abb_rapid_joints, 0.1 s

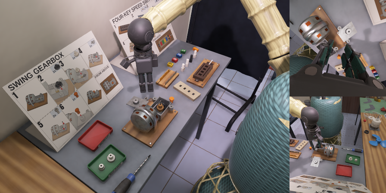R joints 131 17 70 107 -50 -79 39, 571 103 155, -6 -6 -100, 62 -78 0, 36. Torso joints 395. Camera 190 639 761, 41 -56 -72, -81 -59 0
MoveAbsJ [131.3,16.6,70.1,106.9,-50.0,-78.8,38.9], vmax, fine, tool0;
g_MoveTo 35.6;
Set_torso [395.1];

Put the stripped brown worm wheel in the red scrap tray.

MoveAbsJ [129.7,18.3,74.8,111.3,-53.2,-79.7,23.5], vmax, fine, tool0;
g_MoveTo 32.6;
Set_torso [393.9];
